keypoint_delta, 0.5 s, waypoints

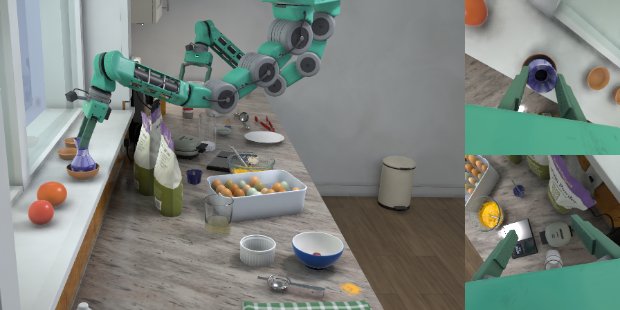R -148 467 2314, -17 87 -47, -95 -1 32, 104. L -422 504 1549, -35 93 -14, -38 0 93, 47. Base. Camera 810, 1 32 95, 100 -4 0

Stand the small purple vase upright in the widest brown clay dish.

R500500500 L500503500493500514505500485 B500500500
